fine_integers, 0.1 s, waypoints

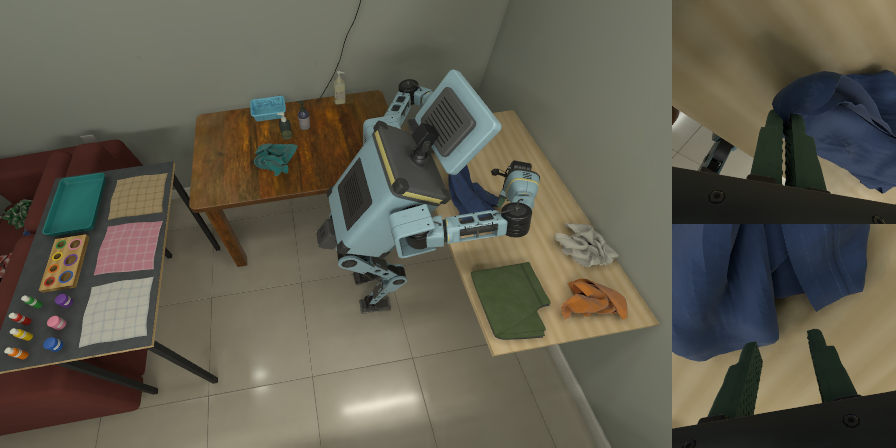R 557 -41 895, 0 0 -100, 66 75 0, 38. L 413 237 941, 10 -10 -99, 52 -84 14, 5. Base. Camera -301 -886 2207, 6 55 -83, 99 -16 -4
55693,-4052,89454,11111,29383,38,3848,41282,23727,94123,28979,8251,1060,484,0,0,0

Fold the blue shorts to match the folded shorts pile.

57147,-1796,88110,9231,29983,123,3848,41322,23777,94152,29042,8162,1037,0,-19,-43,1
